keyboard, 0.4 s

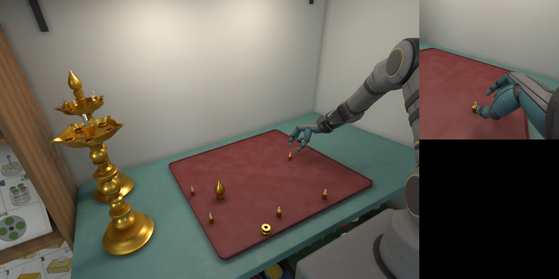R 280 458 752, -53 82 -23, -39 0 92, 18, tips 13 18 104, 13 60 105, 6 37 62. Base. Camera 1378, -5 47 88, 100 10 0

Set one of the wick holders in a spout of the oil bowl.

> a1 f1 s1
